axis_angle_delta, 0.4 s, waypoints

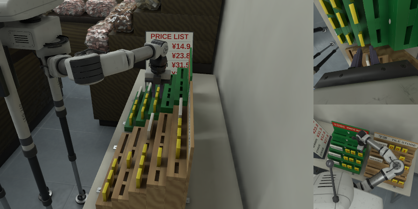R 670 60 220, 1 0 -100, 100 0 1, 22. Base. Camera 761 -900 783, -8 84 -54, 99 12 3

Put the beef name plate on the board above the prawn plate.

position: 8.5 -11.7 8.4; rotation: 0.23 0.97 -0.09 0.2
